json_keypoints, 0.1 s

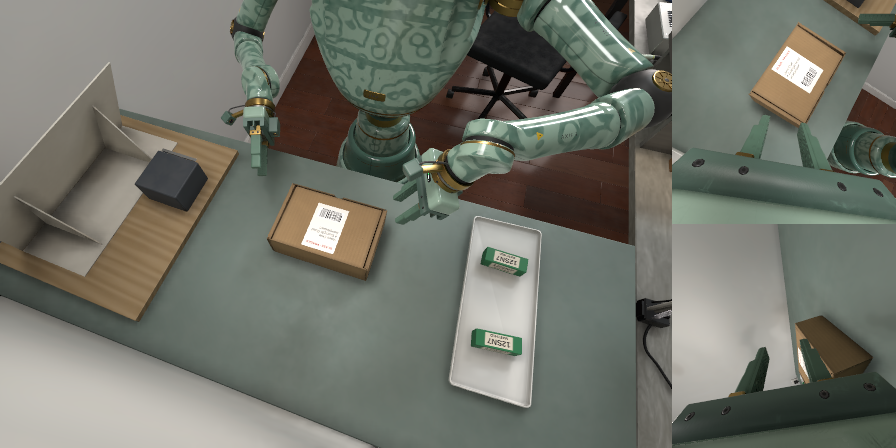R 462 -176 149, 90 35 -26, -25 -9 -96, 44. L 489 159 205, 18 -46 -87, -94 -35 -1, 40. Base. Camera 832 174 820, -39 -18 -90, -35 94 -4
{"right": {"points": [354.5, -217.7, 180.4, 470.4, -173.0, 179.5, 454.5, -178.9, 117.8]}, "left": {"points": [467.5, 214.3, 309.1, 461.3, 148.1, 204.8, 517.4, 169.3, 205.2]}, "base": [0.0, 0.0, 0.000]}

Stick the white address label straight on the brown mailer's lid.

{"done": true}
